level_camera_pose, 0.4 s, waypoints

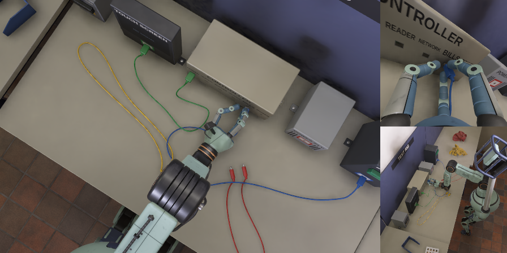R 162 1133 174, 63 9 77, 77 0 -64, 18, tips 0 -16 147, 15 9 146, -15 9 147. Base. Camera 1184, 0 99 11, 100 0 0
R540783293563509577577500436018t500500500i500500500m500500500 B500500500

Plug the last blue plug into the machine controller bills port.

R540783294570507571571499430012t500501500i498499500m502500500
